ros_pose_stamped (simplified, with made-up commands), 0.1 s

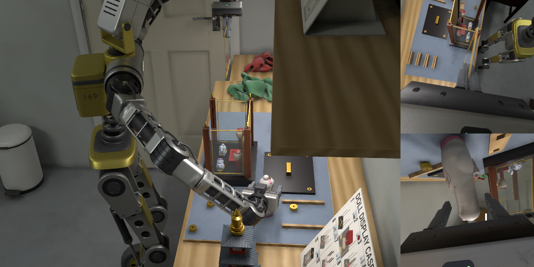R 475 -356 123, 38 88 -27, -92 40 0, 75. L 432 228 414, -12 -52 -84, -98 22 1, 3. Base. Camera 217 -1663 1186, 4 84 -54, 99 -8 -6
right_pose: {position: {x: 0.4750, y: -0.3558, z: 0.1226}, orientation: {x: -0.438, y: 0.666, z: 0.331, w: 0.505}}
right_gripper: {position: 0.0751}
left_pose: {position: {x: 0.4316, y: 0.2281, z: 0.4143}, orientation: {x: 0.600, y: -0.750, z: 0.172, w: 0.221}}
left_gripper: {position: 0.0027}
base: {forward: 0.0000, left: 0.0000, turn_left: 0.000}

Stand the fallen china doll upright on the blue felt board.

right_pose: {position: {x: 0.4750, y: -0.3560, z: 0.1229}, orientation: {x: -0.438, y: 0.666, z: 0.331, w: 0.505}}
left_pose: {position: {x: 0.4314, y: 0.2280, z: 0.4148}, orientation: {x: 0.600, y: -0.750, z: 0.172, w: 0.220}}
left_gripper: {position: 0.0000}
